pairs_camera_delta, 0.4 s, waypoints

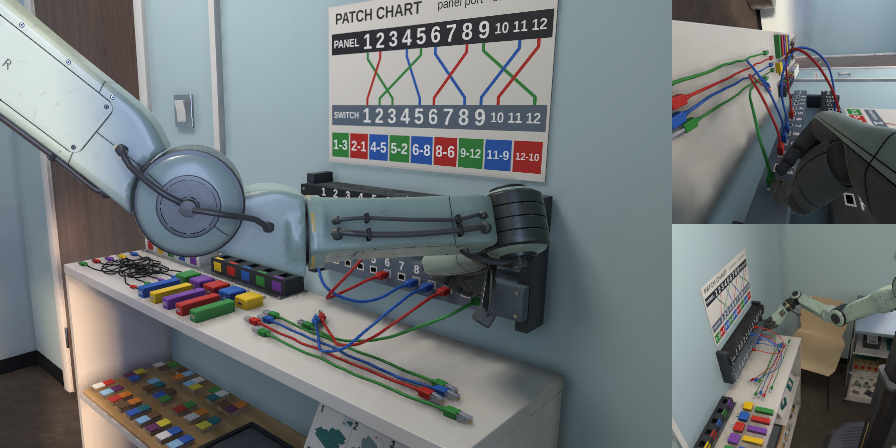R 210 100 874, 50 48 72, -72 -22 65, 1, tips 20 42 148, 22 71 150, 8 54 76, -13 51 68. Base. Camera 411, 0 -98 -20

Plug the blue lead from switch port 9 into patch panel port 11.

position x=-30 y=-49 z=-10 rotation rx=-2.4 ry=+4.9 rz=+6.9 grip=+11 thumb thumb_x=+0 thumb_y=-7 thumb_z=+1 index index_x=-1 index_y=+7 index_z=+1 middle middle_x=+0 middle_y=-1 middle_z=+7 ring ring_x=+0 ring_y=-1 ring_z=+6 | base forward=+0 left=+0 turn_left=+0.0
